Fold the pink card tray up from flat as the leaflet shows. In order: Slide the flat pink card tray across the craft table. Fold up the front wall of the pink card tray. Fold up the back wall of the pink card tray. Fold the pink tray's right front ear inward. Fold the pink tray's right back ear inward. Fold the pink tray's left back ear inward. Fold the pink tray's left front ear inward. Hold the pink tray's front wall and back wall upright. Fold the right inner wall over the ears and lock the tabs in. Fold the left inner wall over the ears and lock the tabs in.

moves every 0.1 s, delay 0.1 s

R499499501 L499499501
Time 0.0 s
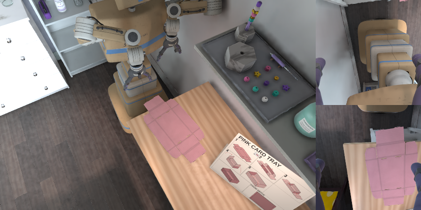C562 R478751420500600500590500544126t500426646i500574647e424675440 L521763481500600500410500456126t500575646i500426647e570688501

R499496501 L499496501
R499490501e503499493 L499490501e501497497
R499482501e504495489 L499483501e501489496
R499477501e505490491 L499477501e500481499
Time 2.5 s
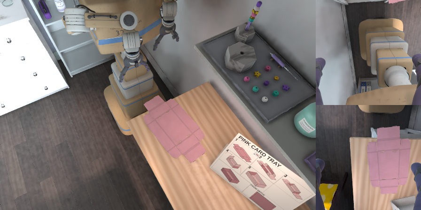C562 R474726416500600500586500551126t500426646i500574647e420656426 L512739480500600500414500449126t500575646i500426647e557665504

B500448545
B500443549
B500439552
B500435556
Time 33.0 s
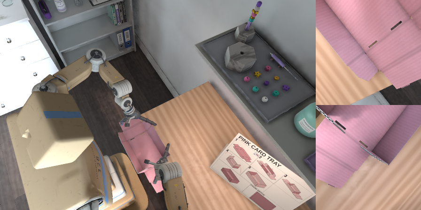C562 R509796325501595531524470592126t500400627i500602629e525722256 L479797381532593482406534504126t500601627i500397629e422719434

R487504503488476496500e498476539 L502493509490481493500
R489508505489475497500e494477541 L504494510490481493500
R491514508489475497500e490481542 L510497512490483493500
R493519510490476496500 L517498514490485494500
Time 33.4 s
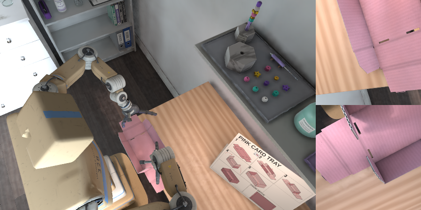C562 R504800327498599514487486598126t500400627i500602629e523712274 L481794385547586480413541471126t500601627i500397629e411722438

R494524511491476496500 L524502519490487494500
R495530510492479497500 L531504522491489494500
R495539508494484498500 L534507526492490495500
R496540505497490499500 L535508529493491495500
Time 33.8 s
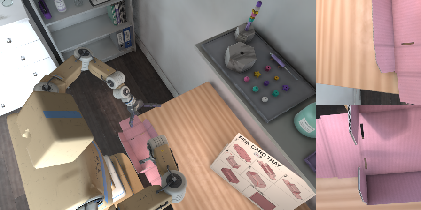C562 R502815332501600498453502588126t500400627i500602629e515718289 L495797396558578478425541448126t500601626i500397629e408727438

R498532502 L535509531493491495500e511508493
R499522499 L534509533492491495500
R499516498 L533509535492491495500
R499510498 L526509530493493496500
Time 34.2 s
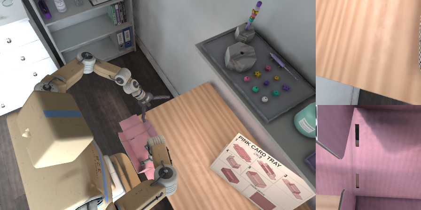C562 R502825333501600498449502586126t500400627i500604627e511725291 L509800409565572477434538435126t500601626i500397629e413731435

Ri500498502 L513505516
Ri500497502
Rt500499500
Ri500496503
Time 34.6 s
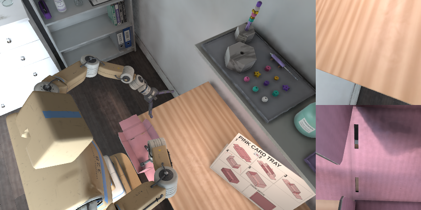C562 R502826333500600500449500586126t500399626i500604627e512725290 L514802415568569476438537431126t500601626i500397629e415732433

R499506498
hold
L501498497
Ri500497502
L501498498
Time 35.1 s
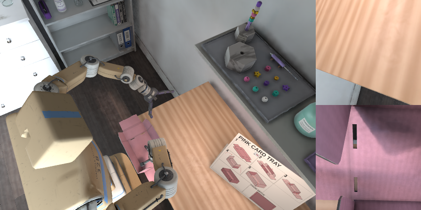C562 R502826333500600501449499586126t500397626i500603628e512725290 L515802415568569476438537431126t500601626i500397629e415732433

Rt500501500 L500498498
Rt500502501i500497502
hold
L497507499500500501500
